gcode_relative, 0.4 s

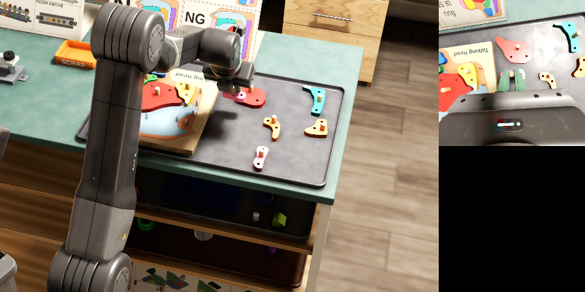R 689 143 92, 49 17 -86, 33 -94 0, 11. Base. Camera -416 -621 1168, 59 43 -69, 60 -80 2

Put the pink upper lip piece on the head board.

G91 G1 X-18.7 Y10.4 Z-0.1 A-0.1 B-0.3 C16.1 S0.5
